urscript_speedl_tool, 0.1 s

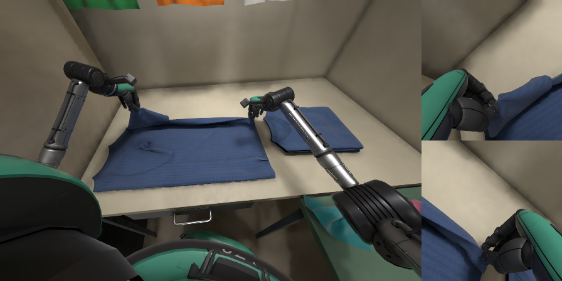R 181 435 509, -1 99 13, -10 -13 99, 0, tips 16 39 124, 22 52 126, 2 47 124, -12 47 122, -27 49 110. L -316 356 473, 0 100 1, 0 1 -100, 0, tips 17 -48 121, 16 -60 127, 3 -52 124, -12 -48 122, -28 -50 110. Base. Head 17 46. Camera 1340, -2 77 64, 100 2 0

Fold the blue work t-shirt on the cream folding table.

speedl(in_tool([0.110, 0.070, 0.017, 0.03, 0.02, -0.10]), a=5) # right
rq_move(255) # right
set_thumb([0.000, 0.000, 0.000]) # right
set_index([0.000, 0.000, 0.000]) # right
set_middle([0.000, 0.000, 0.000]) # right
set_ring([0.000, 0.000, 0.000]) # right
set_little([0.000, 0.000, 0.000]) # right
speedl(in_tool([-0.112, 0.018, -0.006, 0.00, -0.03, -0.19]), a=5) # left
rq_move(255) # left
set_thumb([0.000, 0.000, 0.000]) # left
set_index([0.000, 0.000, 0.000]) # left
set_middle([0.000, 0.000, 0.000]) # left
set_ring([0.000, 0.000, 0.000]) # left
set_little([0.000, 0.000, 0.000]) # left
set_base([-0.030, -0.037, -0.15])
set_head([0.00, 0.00])
